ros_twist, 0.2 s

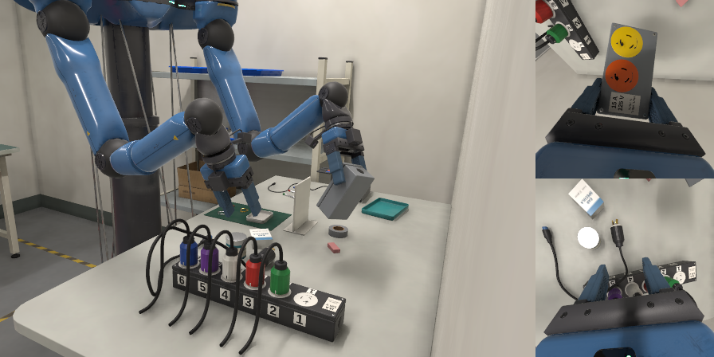R 540 24 172, 4 39 -92, 87 44 23, 60. L 632 268 227, 53 -19 -82, 1 98 -22, 74. Base. Camera 1217 -420 471, -77 58 -27, 60 80 4

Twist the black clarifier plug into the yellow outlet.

right_twist: {linear: {x: 0.000, y: 0.081, z: -0.112}, angular: {x: -0.16, y: 0.35, z: 0.02}}
right_gripper: {position: 0.060}
left_twist: {linear: {x: -0.024, y: 0.028, z: 0.027}, angular: {x: -0.89, y: 0.33, z: 0.78}}
left_gripper: {position: 0.064}
cmd_vel: {linear: {x: 0.000, y: 0.000}, angular: {z: 0.00}}
